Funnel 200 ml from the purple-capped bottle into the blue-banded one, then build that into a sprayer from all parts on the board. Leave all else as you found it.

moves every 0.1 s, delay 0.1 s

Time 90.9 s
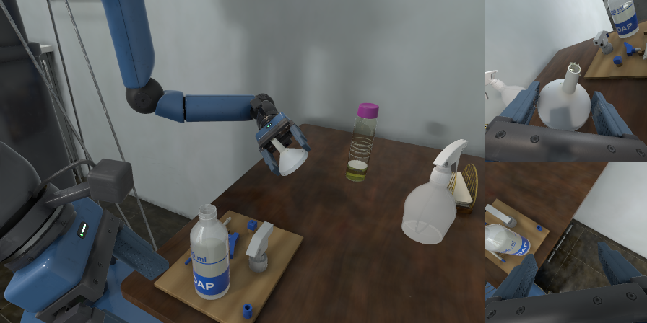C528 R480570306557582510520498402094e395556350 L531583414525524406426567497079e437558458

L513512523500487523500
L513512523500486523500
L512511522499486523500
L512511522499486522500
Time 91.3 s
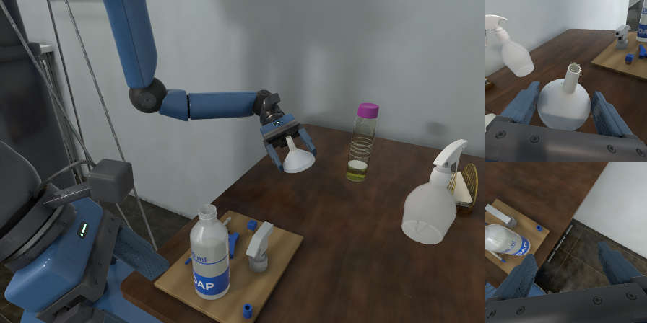C528 R480570306557582510520498402094e395556350 L537589425534535412409536480079e439558459

L513511523499485521500
L511514521499485520500
L509520517499488516500
L506523511499492510500
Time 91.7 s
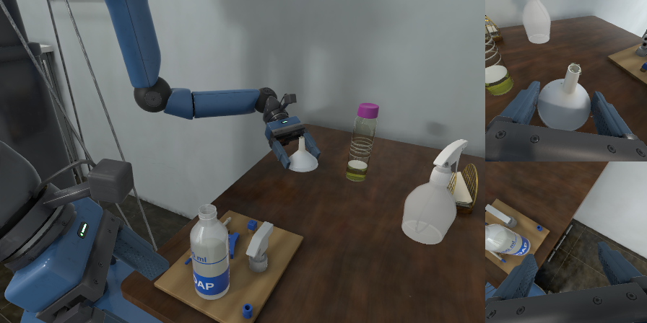C528 R480570306557582510520498402094e395556350 L542595434539545420409507459079e442557460

L502522505
L500518501500499501500
L500511500
L500505500500500500515
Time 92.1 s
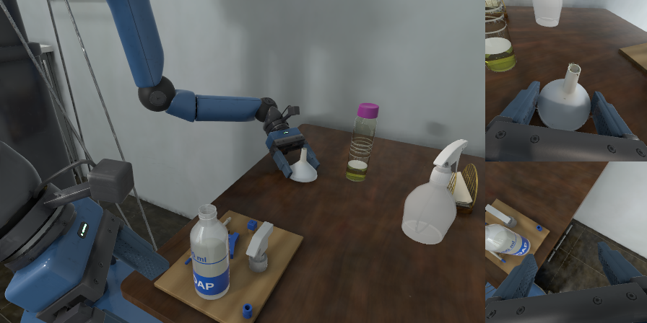C528 R480570306557582510520498402094e395556350 L543604436541547421411500454079e444557461

hold
hold
hold
hold
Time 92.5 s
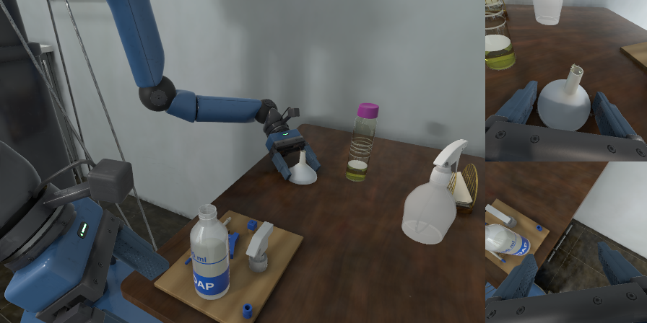C528 R480570306557582510520498402094e395556350 L543605436541547421411500454093e445557461

hold
hold
hold
R500498500 L500498500
